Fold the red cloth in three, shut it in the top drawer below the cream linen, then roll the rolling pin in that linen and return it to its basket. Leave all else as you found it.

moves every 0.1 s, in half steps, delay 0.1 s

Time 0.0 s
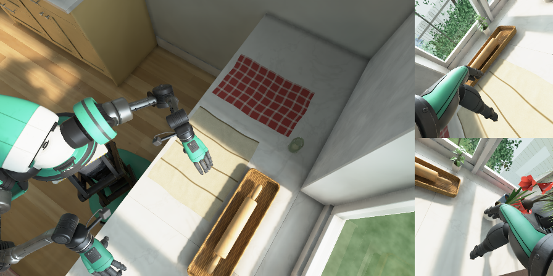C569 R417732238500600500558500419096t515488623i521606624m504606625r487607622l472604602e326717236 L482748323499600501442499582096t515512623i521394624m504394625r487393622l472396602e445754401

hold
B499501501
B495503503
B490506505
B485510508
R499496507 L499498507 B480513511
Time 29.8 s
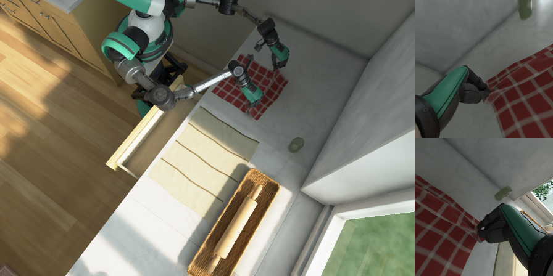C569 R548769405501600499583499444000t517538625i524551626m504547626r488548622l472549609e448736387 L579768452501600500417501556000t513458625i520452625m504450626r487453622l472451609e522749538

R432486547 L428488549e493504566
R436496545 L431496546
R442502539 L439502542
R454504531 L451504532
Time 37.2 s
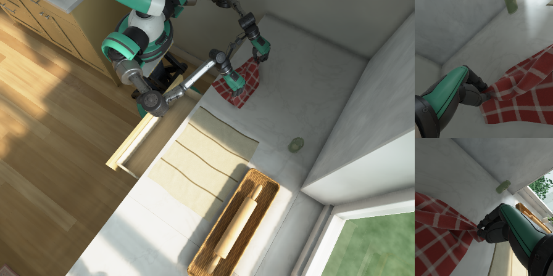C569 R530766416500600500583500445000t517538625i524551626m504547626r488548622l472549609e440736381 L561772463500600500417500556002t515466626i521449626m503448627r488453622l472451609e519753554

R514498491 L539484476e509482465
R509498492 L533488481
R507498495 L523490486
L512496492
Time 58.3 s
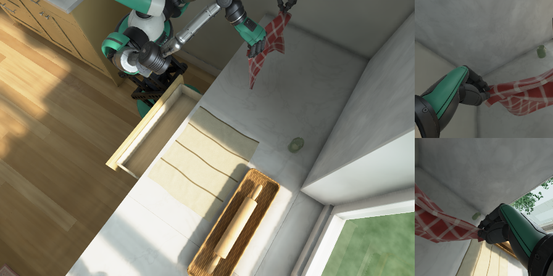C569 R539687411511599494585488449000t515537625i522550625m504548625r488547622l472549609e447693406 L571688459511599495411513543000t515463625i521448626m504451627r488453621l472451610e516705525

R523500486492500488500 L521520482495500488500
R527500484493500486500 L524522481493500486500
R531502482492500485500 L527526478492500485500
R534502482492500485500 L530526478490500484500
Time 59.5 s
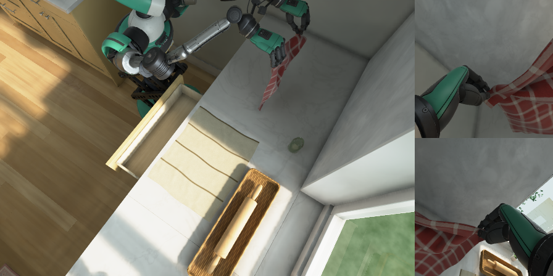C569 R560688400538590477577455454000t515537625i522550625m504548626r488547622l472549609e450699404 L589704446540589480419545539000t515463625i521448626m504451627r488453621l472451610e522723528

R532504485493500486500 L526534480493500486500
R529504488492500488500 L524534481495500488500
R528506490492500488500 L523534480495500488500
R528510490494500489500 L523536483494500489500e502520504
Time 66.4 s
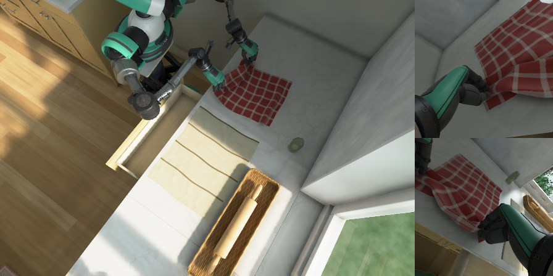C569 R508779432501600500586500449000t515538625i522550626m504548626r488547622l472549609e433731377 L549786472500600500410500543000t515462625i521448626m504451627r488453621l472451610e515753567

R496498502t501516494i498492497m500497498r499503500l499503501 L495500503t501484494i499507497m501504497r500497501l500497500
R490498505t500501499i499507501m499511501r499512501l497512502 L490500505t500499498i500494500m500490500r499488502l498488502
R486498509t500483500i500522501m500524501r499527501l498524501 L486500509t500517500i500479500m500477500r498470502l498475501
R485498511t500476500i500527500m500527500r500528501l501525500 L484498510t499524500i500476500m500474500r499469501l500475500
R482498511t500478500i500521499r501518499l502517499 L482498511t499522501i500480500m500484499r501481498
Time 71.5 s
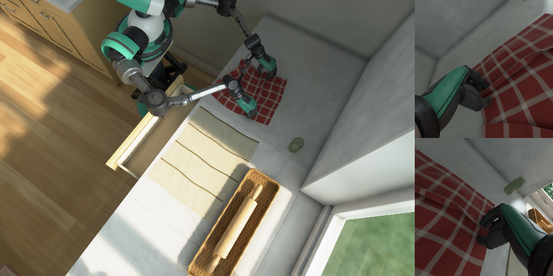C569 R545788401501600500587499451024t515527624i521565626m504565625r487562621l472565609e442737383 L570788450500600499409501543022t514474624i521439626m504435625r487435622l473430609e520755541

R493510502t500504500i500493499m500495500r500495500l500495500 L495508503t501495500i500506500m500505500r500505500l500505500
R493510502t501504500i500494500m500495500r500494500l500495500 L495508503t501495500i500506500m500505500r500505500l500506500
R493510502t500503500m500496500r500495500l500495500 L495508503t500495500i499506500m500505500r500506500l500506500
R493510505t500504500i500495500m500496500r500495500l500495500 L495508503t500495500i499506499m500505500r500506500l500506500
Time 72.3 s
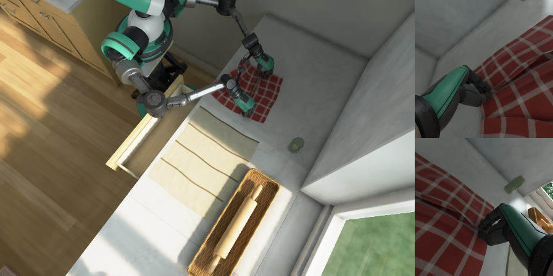C569 R543788402501600500587499451002t515536624i521552626m504554625r487549622l472552609e441737382 L567788451501600499409501543001t515464625i522450625m504447626r487449622l472445610e520755543

Rt500505500i500498499m500495500 L495510503t500495499i499502499m500504499l500505500
R496508502t500501500m500495500 L497506503t501490497i499505498m500503498
R496492502i499498500m500496500 L497492503t501484494i499508497m501505497
R492472503t501509497i499494498m501498498 L497472503t502480492i498511496m501506497
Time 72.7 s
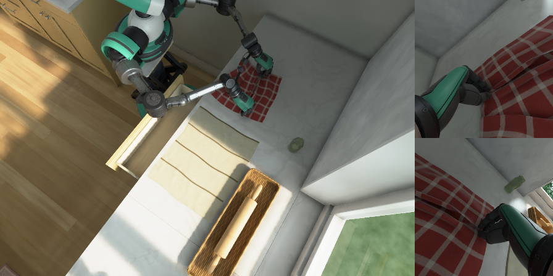C569 R542787403501600500587499452001t515536625i521552626m504551626r487547622l472549609e440737382 L566788452500600500409500542000t515462625i522450625m503449626r487453622l472451610e520755544

R485450508t501516495i499491497m501497498 L492452503i498511496
R478440513t502521493i499489496m501495497 L486442507
R477450514 L486448507
R482466511 L490462505
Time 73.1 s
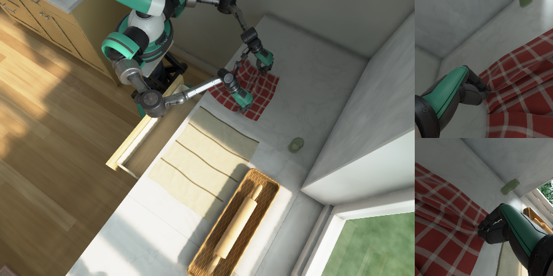C569 R539778404501600500587500451000t515538625i521551626m504551626r487547622l472549609e439734380 L565779453500600500409500542000t516458624i521451625m504450626r487453622l472451610e521753544

R490484505t502520492 L496482502
hold
hold
hold
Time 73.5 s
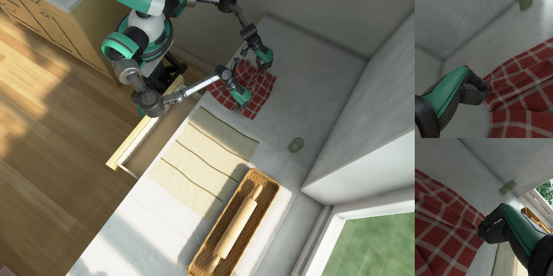C569 R537775405500600500587500451000t515537625i521551626m504551626r487547622l472549609e437732380 L564775453500600500409500543000t515458624i521451625m504450626r487453622l472451610e521751544

hold
L510510495
L520520489500500497500
R500500500 L529530485498502496500
L530532484498502496500e499504489
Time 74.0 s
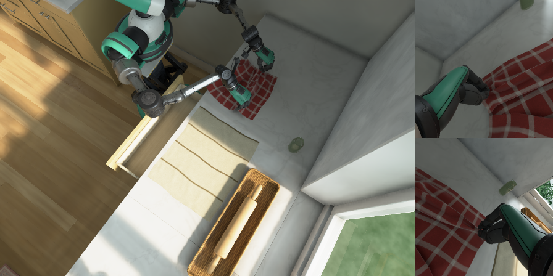C569 R537775405500600500587500451000t515537625i521551626m504551626r487547622l472549609e437732380 L567778452501600500410501543000t515458624i521451625m504450626r487453622l472451610e521752543

L526528485
L519520490498500496500
L511510496
hold
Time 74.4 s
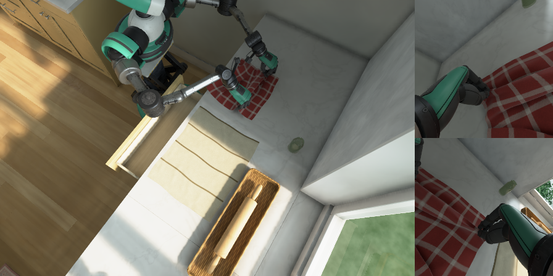C569 R537775405500600500587500451000t515537625i521551626m504551626r487547622l472549609e438732380 L571783449503600499410503543000t515458624i521451625m504450626r487453622l472451610e521752541

L500500500500500500500
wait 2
L497500503t501488495i499507497m500502498r500498500l500498500
L493500505t500502499i500493501m500491500r500492500l498490501
L490500505t500518501i501481502m500482501r499476501l498478501
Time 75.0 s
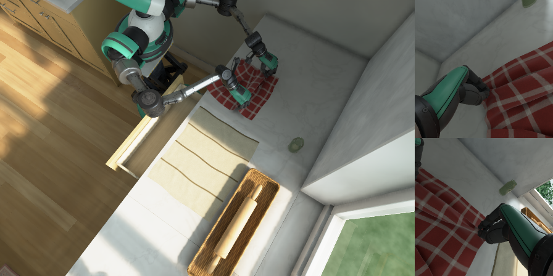C569 R537775405500600500587500451000t515537625i521551626m504551626r487547622l472549609e438732380 L571783449503600499410503543000t515459623i521450625m504449625r487452622l472450610e521753541

L489502506t500524501i501474500m500479500r499474500l501475500
L490508505t500520501r501481499l502482499
L492516506i500489498m500490499r501491499l502491498
L495520503m500495500
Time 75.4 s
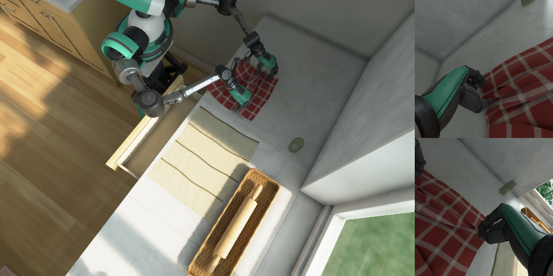C569 R537775405500600500587500451000t515537625i521551626m504551626r487547622l472549609e437732380 L569784450503600499410503543039t515481624i521426625m504428625r487425622l472423610e521754542

L496520502
L497518500l500499500
L497514500
hold
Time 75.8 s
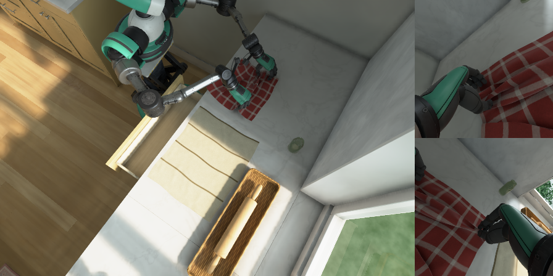C569 R537775405500600500587500451000t515537625i521551626m504551626r487547622l472549609e437732380 L569788451503600499410504543044t515483624i521424625m504424625r487423622l472421609e520755543

L500508500
hold
hold
hold
L505508497502500504500t501507500i500494500m500494500r500495500l500496500
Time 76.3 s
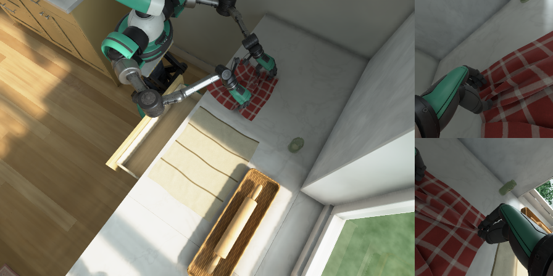C569 R537775405500600500587500451000t515537625i521551626m504551626r487547622l472549609e437732380 L569788451503600499410503543043t514482624i521424625m504424625r487423622l472421609e520755543

L512508495503500505500t502514500i500488500m500489500r500489500l500489500
L518506492t502522500i500484500m500484500r500485500l501489499
L521506492t502526498i500484500m500481500r500484500l501489497
L518506492t501521497i500489500m500482500r500489500l500491496
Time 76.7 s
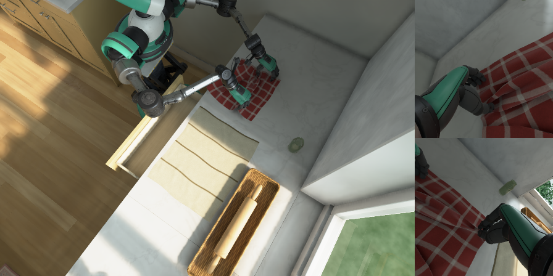C569 R537775405500600500587500451000t515537625i521551626m504551626r487547622l472549609e437732380 L571788450500600500410500543066t515495624i521413625m504414625r487412622l472410609e520755541

L517504493t500513497m500486499l499493497
L511504496t499498501m500491499l499494498
Lt499491502
Lt499490503i500501501m500499501r500501500l499498499
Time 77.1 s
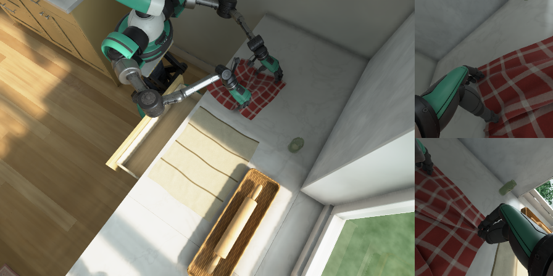C569 R537775405500600500587500451000t515537625i521551626m504551626r487547622l472549609e437732380 L574789448501600500410501543096t516514622i521401625m504397624r487402622l473405607e520754538

Lt500487503i500505501m500505501r500504500l500503501
Lt500482503i499508501m500508501
Lt500480502i499509501m500508501
hold
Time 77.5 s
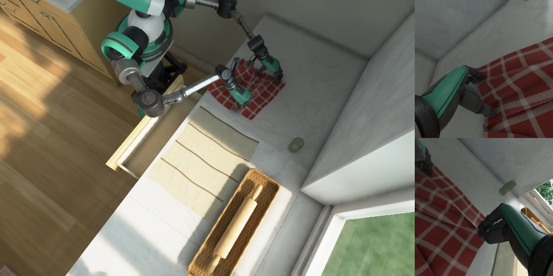C569 R537775405500600500587500451000t515537625i521551626m504551626r487547622l472549609e437732380 L574788448500600500410500543085t515502625i521406626m504400625r487405622l472405607e521754538

Lt501490500i500503500m500503500r500502500l500501501
L502502501t501500500i500499500m500501500r500503500
L499488502t501503499i501497499l500502501
L495476503t500504499r500503500l500503501
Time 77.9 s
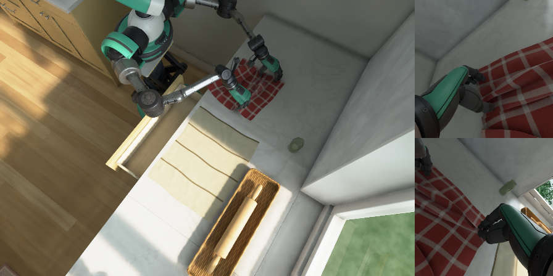C569 R537775405500600500587500451000t515537625i521551626m504551626r487547622l472549609e437732380 L574788448500600500410500543069t515492626i520411627m504405626r487407622l472405607e521754538

L488466505498500496500t500505499
L486472507t500510499i500493499m500497499r500493500l500494497
L490484505t500509499l500493497
Lm500498500l500496498
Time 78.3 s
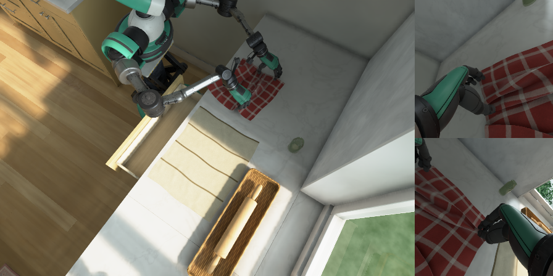C569 R537775405500600500587500451000t515537625i521551626m504551626r487547622l472549609e438732380 L572783449502600500410502543078t515498625i521407626m504404626r487408622l472407608e521753540

hold
hold
hold
L495498503500502500500t500496500i500504500m500502500r500502500l500511503
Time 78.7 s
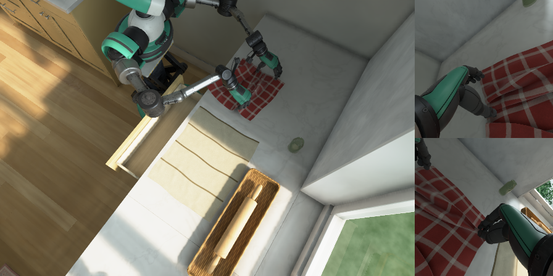C569 R537775405500600500587500451000t515537625i521551626m504551626r487547622l472549609e437732380 L572782449502600500410502543087t515504624i521402625m504402625r487402622l472403606e521753540

L489498506500504500500t500491500i500509500m500508500r500507500l500518504
L488500508t500487500i500513500m500512500r500511500l500519503
L489504506t500488500i500513500m500512500r500511500l500508501
L495512503t500488500i500513500m500512500r500511500l500504500
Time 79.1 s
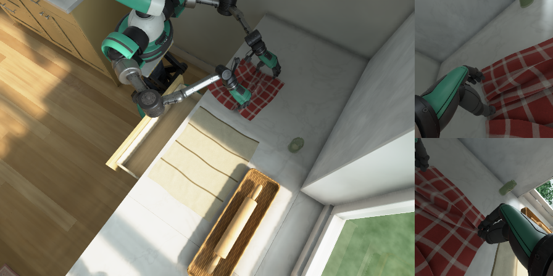C569 R537775405500600500587500451000t515537625i521551626m504551626r487547622l472549609e437732380 L570782450502600500411502545070t515496624i521411625m504409625r487409622l472420609e521753541

L497518500t500489500i500512500m500512500r500512500l500503500
L499524502t500490500i500505500m500511500r500511500
L499524502t500497500i500504500m500505500r500505500l500501500
L499522502t500497500m500503500r500504500
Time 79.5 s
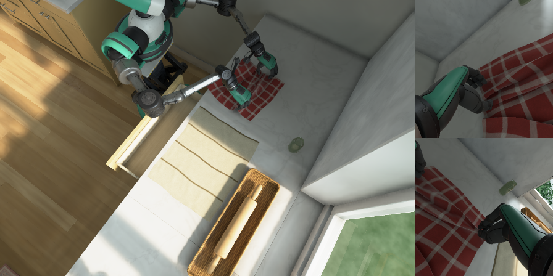C569 R537775405500600500587500451000t515537625i521551626m504551626r487547622l472549609e437732380 L569786450502600500411502545041t515482624i521426625m504425626r487424622l472425610e520755542

L500518500r500506500l500504500
Lt501491498i500505499m500504499r500507500l500505500
Lt501484497i500509499m500505499l500505500
L503512500t501484497i500508499m500505499r500503500l500503500
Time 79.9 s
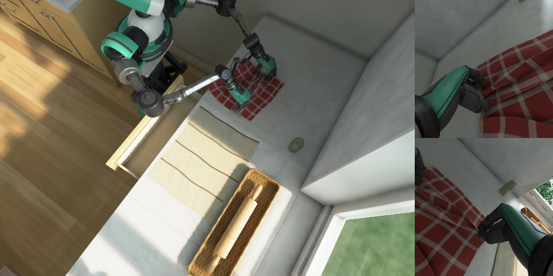C569 R537775405500600500587500451000t515537625i521551626m504551626r487547622l472549609e437732380 L569788451502600499411502545036t515479624i521429625m504428625r487430622l472428610e520756543

Lt501492499m500504499r500503500l500503500
Lt500500501m500503500r500505500l500504500
Lt500504502l500505500
Lt500505502i500499501r500503500
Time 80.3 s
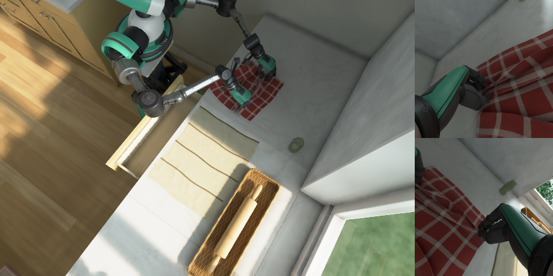C569 R537775405500600500587500451000t515537625i521551626m504551626r487547622l472549609e438732380 L569788451502600499411502545015t516465621i521436624m504434624r487435622l472433610e520756543

Lt500501501i500502500m500502500r500502500l501503500
Lt500495499i500505499m500504500r500502500
Lt501492498i500507498m500505499r500502500l500502500
L500508500t501492498i500506499m500504499r500502500
